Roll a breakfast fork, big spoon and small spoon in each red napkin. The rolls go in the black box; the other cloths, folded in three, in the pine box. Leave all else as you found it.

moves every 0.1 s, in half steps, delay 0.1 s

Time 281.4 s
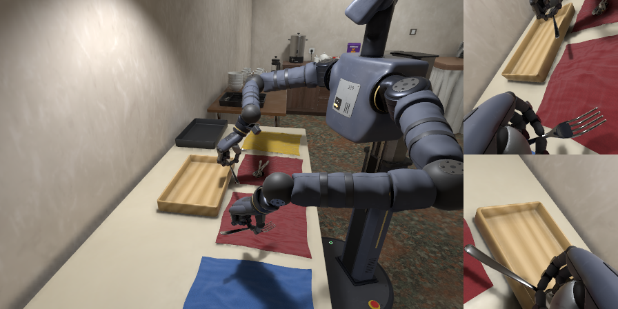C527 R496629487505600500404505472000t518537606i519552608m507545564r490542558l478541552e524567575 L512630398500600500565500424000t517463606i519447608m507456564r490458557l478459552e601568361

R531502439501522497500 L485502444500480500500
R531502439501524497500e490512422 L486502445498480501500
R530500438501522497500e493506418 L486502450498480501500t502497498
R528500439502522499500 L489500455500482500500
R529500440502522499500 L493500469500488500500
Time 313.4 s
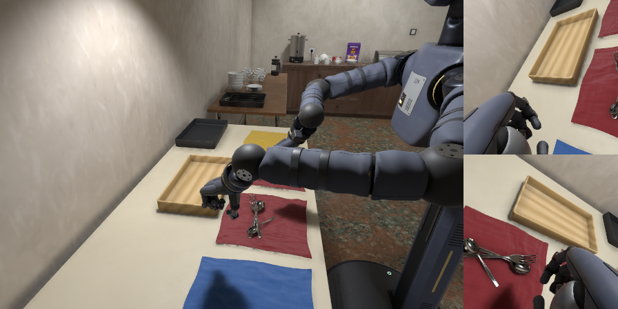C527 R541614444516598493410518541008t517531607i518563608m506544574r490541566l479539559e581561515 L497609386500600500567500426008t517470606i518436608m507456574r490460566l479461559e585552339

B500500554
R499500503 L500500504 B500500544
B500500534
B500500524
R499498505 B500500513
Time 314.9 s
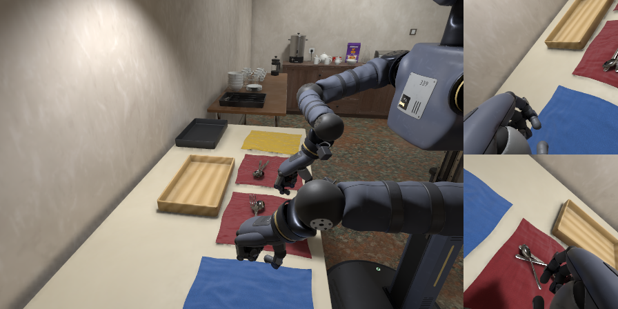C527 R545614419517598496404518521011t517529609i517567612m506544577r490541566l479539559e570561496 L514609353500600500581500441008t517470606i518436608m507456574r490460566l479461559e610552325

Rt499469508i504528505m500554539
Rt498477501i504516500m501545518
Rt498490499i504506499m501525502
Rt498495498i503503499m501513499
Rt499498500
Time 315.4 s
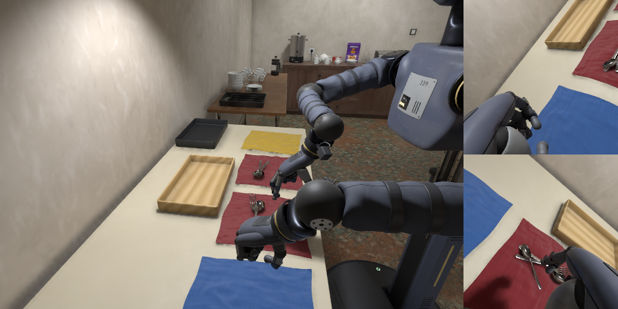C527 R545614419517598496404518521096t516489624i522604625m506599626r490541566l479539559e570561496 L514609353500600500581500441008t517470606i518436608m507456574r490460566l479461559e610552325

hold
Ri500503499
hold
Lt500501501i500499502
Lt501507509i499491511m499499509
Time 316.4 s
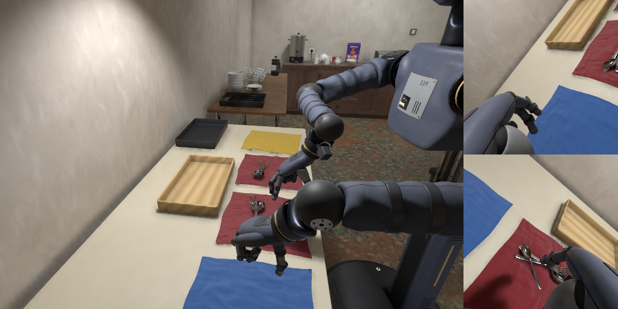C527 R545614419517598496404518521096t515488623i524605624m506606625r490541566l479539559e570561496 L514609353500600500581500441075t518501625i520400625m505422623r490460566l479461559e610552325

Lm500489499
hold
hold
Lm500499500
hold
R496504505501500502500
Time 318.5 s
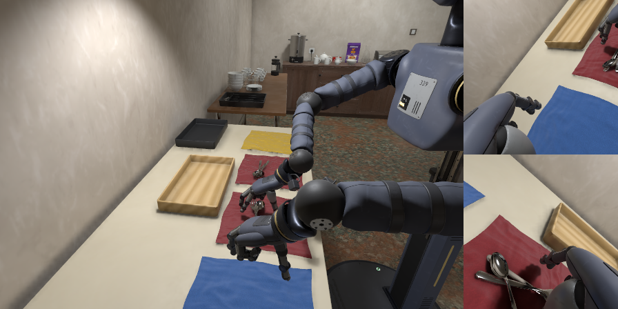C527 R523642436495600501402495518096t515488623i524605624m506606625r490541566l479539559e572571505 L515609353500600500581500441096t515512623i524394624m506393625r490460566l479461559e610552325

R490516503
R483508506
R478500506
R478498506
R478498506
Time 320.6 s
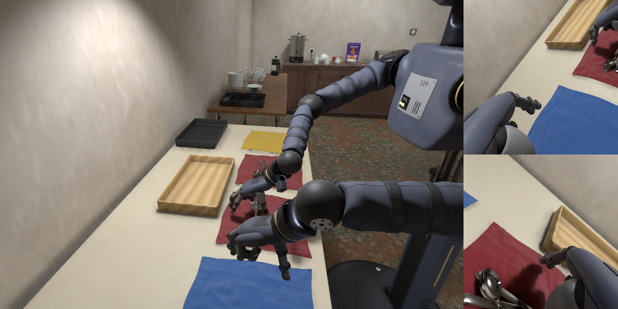C527 R515643435495600501402495518096t515488623i524605624m506606625r490541566l479539559e573573502 L515609353500600500581500441096t515512623i524394624m506393625r490460566l479461559e610552325

R518506487e510518494
R508510493
R503516498
R498516501
R494512501
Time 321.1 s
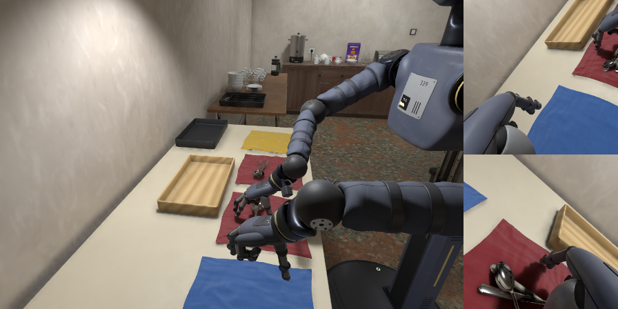C527 R518645433495600501402495518096t515488623i524605624m506606625r490541566l479539559e575577500 L514609353500600500581500441096t515512623i524394624m506393625r490460566l479461559e610552325

R490506503
R487502506
R484500508
R483500506
R483500506
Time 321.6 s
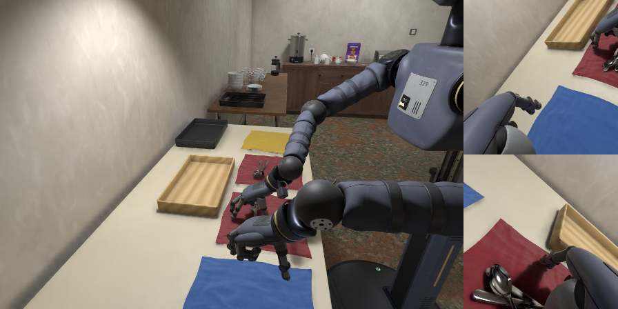C527 R514647434495600501402495518096t515488623i524605624m506606625r490541566l479539559e576577500 L514609353500600500581500441096t515512623i524394624m506393625r490460566l479461559e610552325

R483498506
R483498506
R483500506
R487500506
R491500505
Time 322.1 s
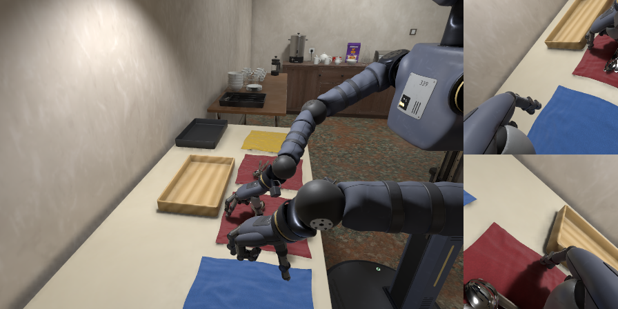C527 R510647435495600501402495518096t515487623i524605624m506606625r490541566l479539559e576577498 L515609353500600500581500441096t515512623i524394624m506393625r490460566l479461559e610552325

R495500503
R497500502
hold
hold
Rt500501500
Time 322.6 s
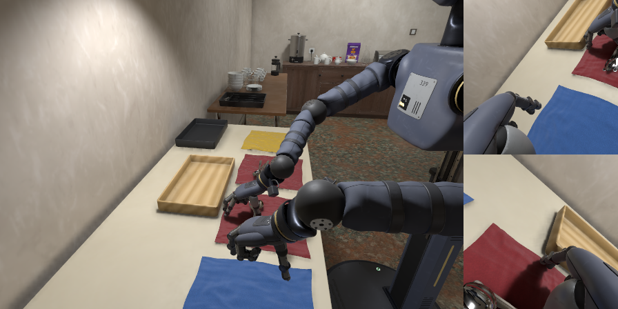C527 R509647436495600501402495518096t515487623i524605624m506606625r490541566l479539559e575577498 L515609353500600500581500441096t515512623i524394624m506393625r490460566l479461559e610552325

hold
hold
R503496501t500509501i500495501m500495500 L499502505t500491501i500504501m500504500
R503494501t500516502i500488501m500487500 L497504514500498500500t500483501i500512501m500512500
R504488500i500489500m500487500 L492508526500494500500t500484501i500512501m500512500
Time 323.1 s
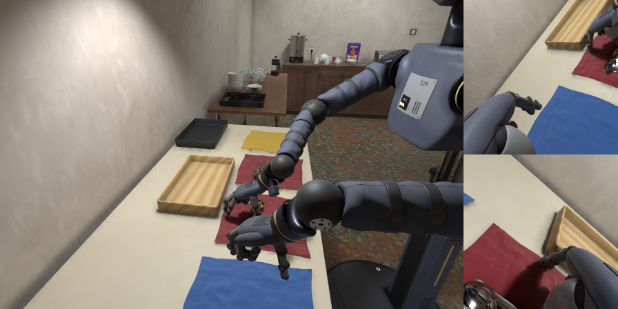C527 R509646436495600501402495518096t515491623i523601626m506603625r490541566l479539559e575577498 L514610354500600500581500441096t515507624i523397625m506396625r490460566l479461559e610552325

R507482500i500493499m500488500 L488512535500492500500t499487500i500512500m500512500
R508476502t500508500i500492499m500488500 L486514543500492500500t499486500i500511500m500512500
R509474507t500508499i500488500m500488500 L487514545500492500500t500485500i500511500m500512500
R506472513t500500498i500488500m500488500 L486514543500492500500t500486500i500511500m500512500
R501468521t500506499i500488500m500488500e491482531 L485516544500492500500t500491500i500511500m500512500
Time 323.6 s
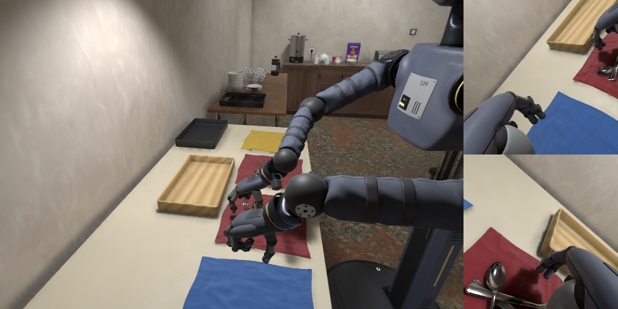C527 R511641436495600501402495518059t515509625i523583625m506583625r490541566l479539559e574575502 L511613364500600500585500447052t515483624i523417626m506416625r490460566l479461559e607554328

R498466527t500509500i500488500m500489500e489478537 L485516544500492500500t500498500i500512500m500512500
R493468535t500510500i500495500m500495500 L486514546498492501500t500499500i500506500m500505500
R493478539499498498500t500511500i500495500m500496500 L487514545498490501500t500502500i500502500m500502500
R491484540t500503499m500497499r500500499 L486516546501490502500t500496499i500502499m500501499r500500499l500499500
R493492542499498498500t501514497i499490498m500491498r500500498l500500498 L484520547501490502500t500498500i500502500m500503500r500499500
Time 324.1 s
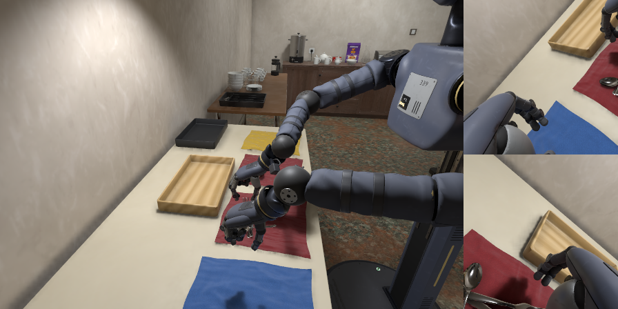C527 R510633445495600501402495517035t515521625i523571626m506571625r490541566l479539559e572571511 L507617375500600500589500454035t515478624i523428626m506427625r490460566l479461559e601556332

R493498542501496497500t500502500i500498500m500499500r500499500l501500500 L484524551500490500500t500498500i500503500m500502500
R491504543501496497500t501513498i500494499m500495499r500500499l500500499 L482526555500490500500t501495499i500504499m500503499r500500498l500500498e465506531
R491504543501496497500t499497501i501504501m500504501r500500501l500500501 L483526557500490500500t500501500i501500500m500501500r500500501l500500501e466508532
R491504543498496497500 L481524558500490500500t500501500i500499500r500500501
R493504542498496497500 L484528559500490500500l500500501
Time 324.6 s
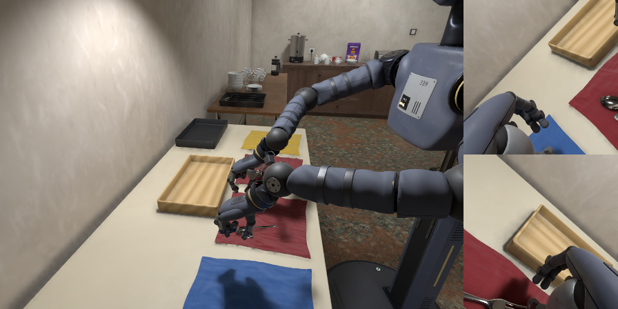C527 R508633456497600501401497514023t516529623i523566625m506567624r490540565l479539559e572570521 L503624390500600500593500463028t515474624i524432625m506431625r490460565l479461559e593559339

R494506544i500502500m500502501e503492533 L483528557500490500500i500499500
R491506540501498497500 L483528557500490500500
R493506535501496497500 L481526558498490501500
R495510526 L482528555498490501500
R496514516 L485526549500492500500
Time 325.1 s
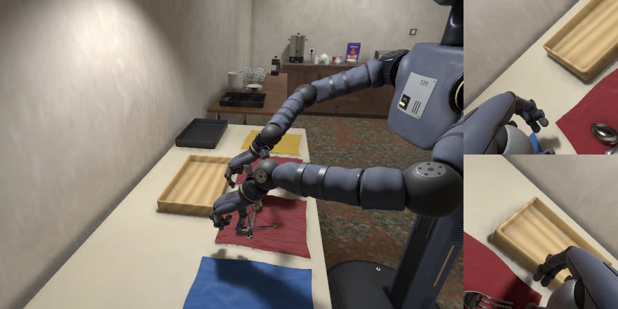C527 R506635466500600500401500511030t515524624i524570625m506570626r490540566l479539559e574569530 L498631405500600500596500472030t515476624i524430625m506431625r490459566l478461559e585564350

R496518509 L488526538500494500500
R498520504 L491526524501496502500
R498520501 L496526512
R499520498 L498526504
R500520500 L498526501
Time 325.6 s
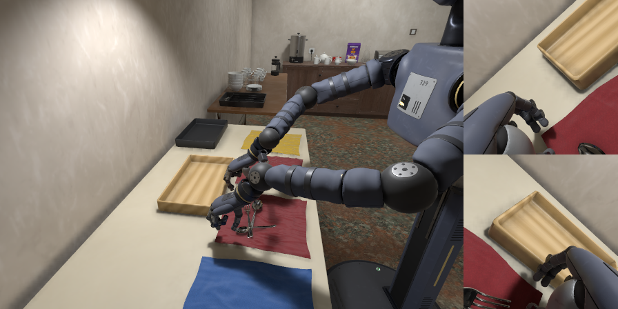C527 R505640468500600500401500511030t515524624i524570625m506570626r490540566l479539559e575571530 L495638412500600500597500476030t515476624i524430625m506431625r490459566l478461559e581569359

R500518500 L498524501
R498516501 L500522500
R498512501 L500516500
R500508500 L500512500
hold
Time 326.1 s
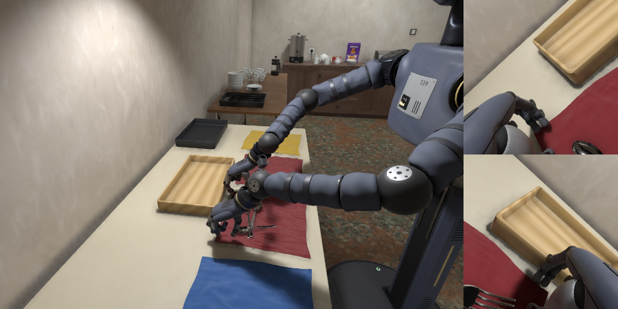C527 R505644468500600500401500511030t515524624i524570625m506569625r490540566l479539559e575573529 L495644412500600500597500475030t515476624i524430625m506431625r490459566l478461559e582572362

hold
hold
R500494500t500492500i500508500m500509499 L501490497
R500488500m500511499 L500480493500504500500
R502478499i500506500m500511499 L502464487500508500500
R503472498m500507500 L505456485500514500500e501470471
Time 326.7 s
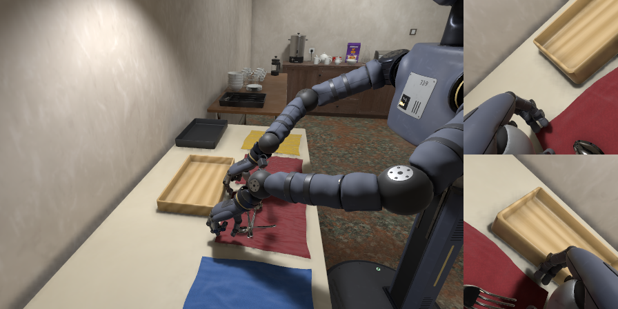C527 R505643468500600500401500511041t515519624i524576625m506575625r490540566l479539559e575573529 L495642412500600500597500474030t515476624i524430625m506431625r490459566l478461559e582571361

R505468492m500501500e494484506 L508460481500520500500
R506472487m500497501e493482500 L513472478500526500500
R510480478500502500500m500496501 L516482476499530498500
R512488469500504500500 L515488475499534498500
R515494463500506500500 L515492475500536500500
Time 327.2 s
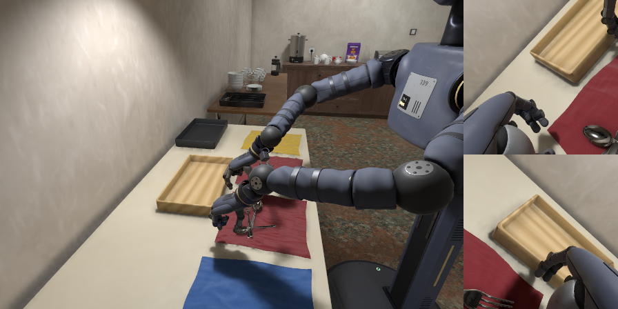C527 R506636465500600500401499511046t515516624i524577625m506579625r490540566l479539559e574570529 L497634407500600500590500456030t515476624i524430625m506431625r490459566l478461559e584565353

R515496458500506500500 L518494475500536500500
R515498458500506500500 L520494474500536500500
R513498460500504500500 L518494475500536500500
R513498460500504500500 L517494474500536500500
R515496458500506500500e494498464 L516494476500536500500
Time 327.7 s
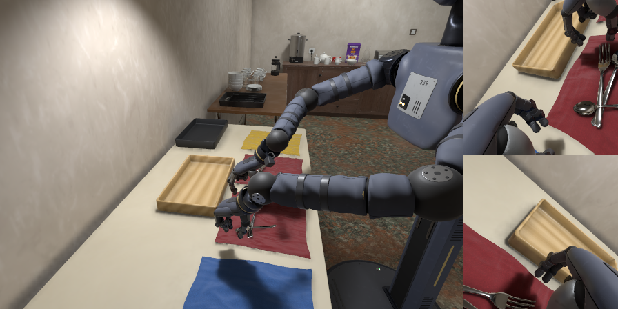C527 R510635455500600500401500516046t515516624i524577625m506578625r490540566l479539559e573571521 L502632400500600500571500430030t515476624i524430625m506431625r490459566l478461559e587565349

R515498458500506500500 L516494476500536500500
R513498460500506500500 L519492477500536500500
R514500461 L518492475500534500500
R513502464500504500500 L517494478500532500500
R511508472 L513496483500526500500
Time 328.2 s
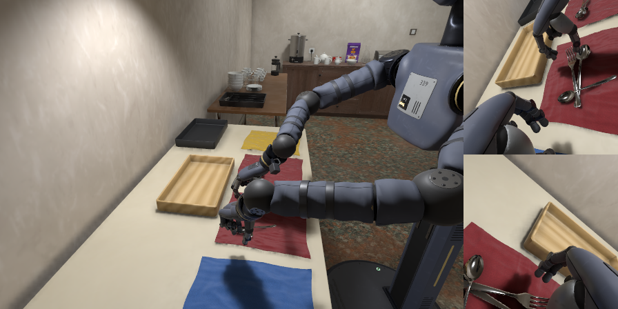C527 R514635444500600500402500521046t515516624i524577625m506578625r490540566l479539559e572572511 L506630394499600500545500411030t515476624i524430625m506431625r490459566l478461559e588566348

R508512479 L508498490499518498500
R505516485 L505500497499510498500
R506518487 L502502503
R505518492
R503516493 L500502504500500500500
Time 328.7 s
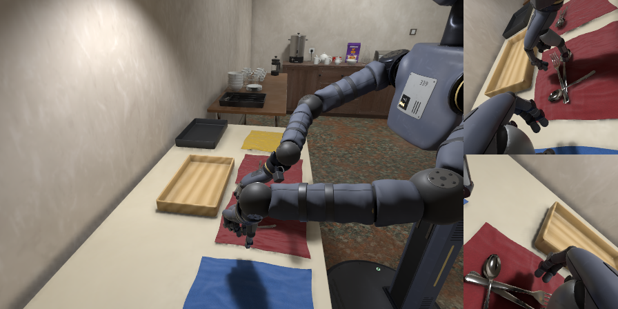C527 R516638438500600500403500522046t515516624i524577625m506578625r490540566l479539559e573574505 L508630391500600500531500405030t515476624i524430625m506431625r490459566l478461559e588566349

R502516496 L500502504
R502518499 L501502506
R501518502
R500516500 L502502503
R500512500 L502502503
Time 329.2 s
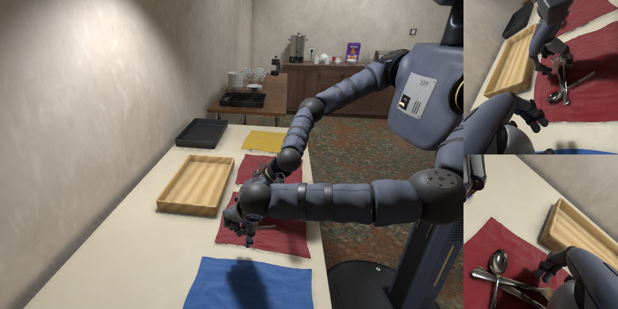C527 R516643437500600500402500522046t515516624i524577625m506578625r490540566l479539559e575576503 L509630392500600500531500405030t515476624i524430625m506431625r490459566l478461559e587567349

R500512500
R500510500 L499500503
Re499496498
R500502500 L501500502
hold
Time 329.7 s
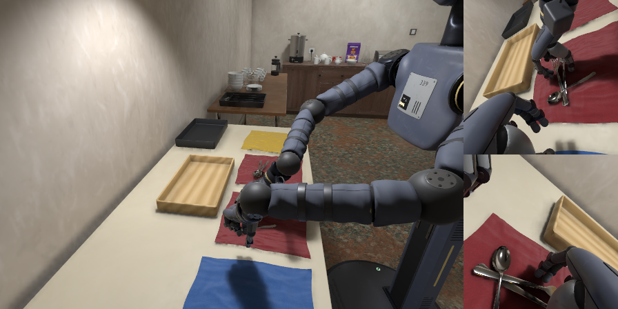C527 R516646437500600500402500522046t515516624i524577625m506578625r490540566l479539559e575577503 L509631393500600500531500405030t515476624i524430625m506431625r490459566l478461559e587567349

hold
hold
Rt500508500i500492500m500491500
Rt500511500i500488500m500488500
Rt500511500i500488500m500487500
Rt500510500i500488500m500487500
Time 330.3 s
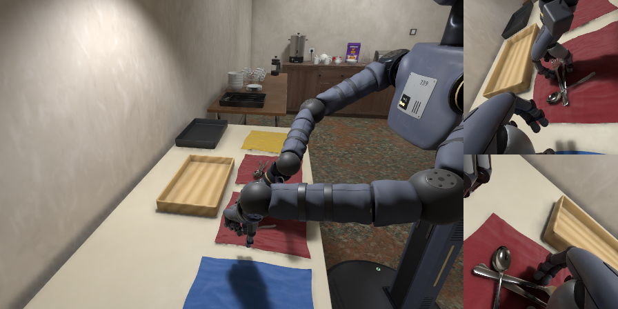C527 R516646437500600500402500522033t515522624i524571625m506570626r490540566l479539559e575577502 L509631393500600500531500405030t515476624i524430625m506431625r490459566l478461559e588567349

Rt500509500i500494500m500494500
Rt500504501i500494500m500499500
Rt500501499i500499499m500497498
Rt501504498i499498499m500494498r500500498l500500498
Ri499498499r500500497l501500497
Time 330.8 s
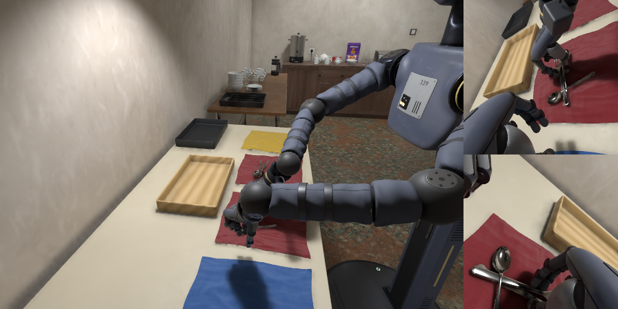C527 R516646437500600500402500522015t515530625i524559625m507562626r490540566l479539559e575577502 L509631393500600500531500405030t515476624i524430625m506431625r490459566l478461559e588567349

Rt501507499i500497500m499495499
Rt501507499r500500497l501501497
Rr500500497
Rt500507498i500498499m500496499l500500498
Rm500495499r499500497l500500498
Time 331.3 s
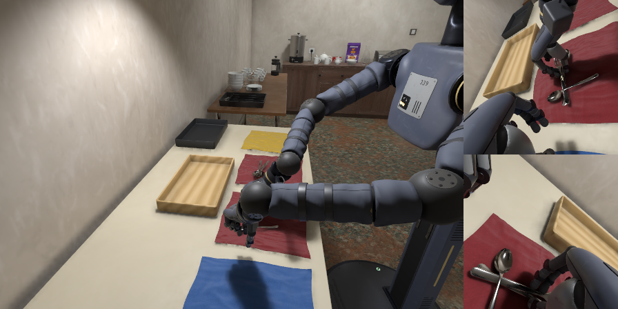C527 R516646437500600500402500522011t515532624i524556625m506558625r491540562l479540555e575577502 L509631393500600500531500405030t515476624i524430625m506431625r490459566l478461559e588567349

Rl500501498
Rr500501498
Rl500501499
Rm500497499r500501499
Rr499501499
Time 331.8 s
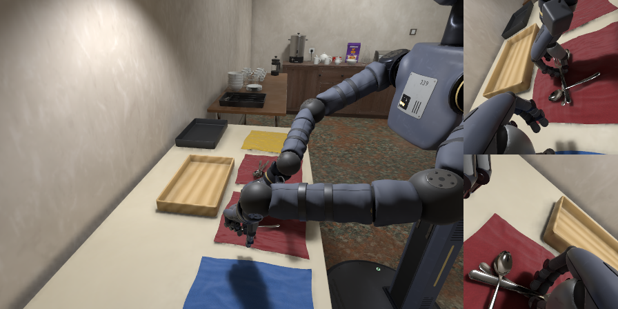C527 R516645437500600500402500522007t515533624i523555624m506557625r490541558l479541553e575577502 L509631393500600500531500405030t515476624i524430625m506431625r490459566l478461559e587567349

hold
Rr500501499
hold
hold
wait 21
Rt500504499
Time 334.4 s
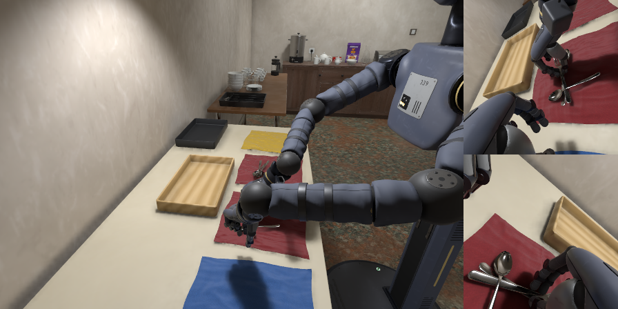C527 R516645437500600500402500522007t515534623i523555624m506557625r490542557l478541552e575577502 L509631393500600500531500405030t515476624i524430625m506431625r490459566l478461559e587567349

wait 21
Rt499504499
hold
hold
Rt500504499
hold
hold
hold
hold
hold
hold
hold
Rm500496499
hold
Ri500499500
Rt500505499m500497499
hold
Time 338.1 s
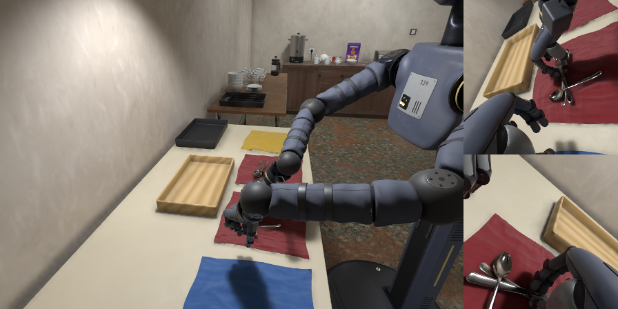C527 R516645437500600500402500522006t514534623i523554624m506556625r490542557l478541552e575577502 L509631393500600500531500405030t515476624i524430625m506431625r490459566l478461559e587567349

hold
hold
hold
Rt500504499
Rt500502500m500499500
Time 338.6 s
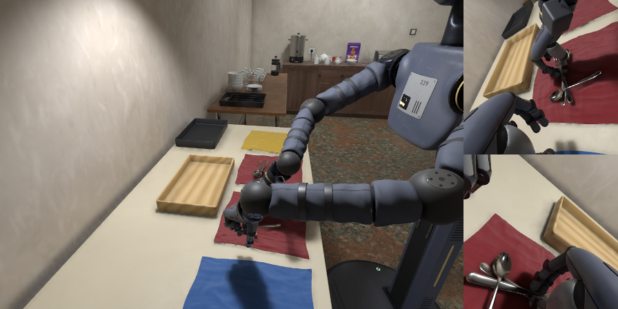C527 R516645437500600500402500522006t514534624i523554624m507556625r490542557l478541552e575577502 L509631393500600500531500405030t515476624i524430625m506431625r490459566l478461559e587567349

Rt500499500i500501500m500501500
Rt500498500i500502500m500502500
Rt500497500i500504500m500503500
Rt500496500i500505500m500504500
Rt500490500i500512501m500513500r500500502l500500502
